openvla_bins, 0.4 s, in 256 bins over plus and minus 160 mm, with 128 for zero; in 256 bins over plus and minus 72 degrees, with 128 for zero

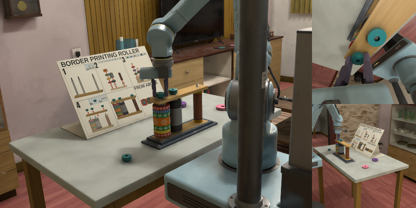R 28 -38 1181, 5 95 30, 100 -5 -2, 27. Base. Camera 489, -5 -95 -30

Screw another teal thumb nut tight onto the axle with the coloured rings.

124 131 121 132 209 153 64 128 128 128
